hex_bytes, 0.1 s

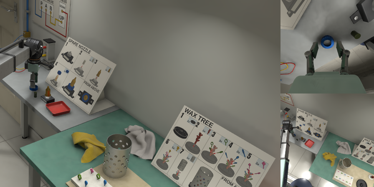R -451 885 1563, 0 100 0, 9 0 -100, 57. Camera 922, 8 47 88, 98 -17 0

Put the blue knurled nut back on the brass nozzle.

7FC80584080080080068C
